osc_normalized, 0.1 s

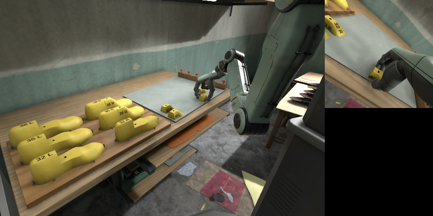R 518 -56 30, -3 -1 -100, 87 49 -3, 40, tips 20 25 148, 31 85 150, 8 84 150, -13 49 79. Base. Camera -256 448 444, 83 -28 -48, -31 -95 2

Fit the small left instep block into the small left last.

[0.000, 0.000, 0.000, 0.000, 0.000, 0.000, 0.43, 0.001, 0.013, 0.000, 0.000, -0.014, 0.000, 0.000, -0.011, -0.003, 0.000, 0.000, 0.000, 0.000, 0.000, 0.000]
